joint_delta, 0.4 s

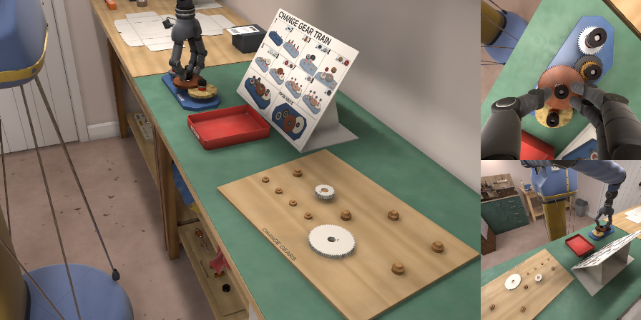R joints 92 -1 -109 105 -70 -3 154, 560 206 943, -1 1 -100, 76 65 0, 32, tips 0 -28 177, 15 26 178, -15 26 178. Torso joints 833. Base. Camera 317 -1288 1571, 23 81 -54, 96 -27 1

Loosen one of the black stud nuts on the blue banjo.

R496500498500502495499502t500499500i500501500m500501500 B500500500
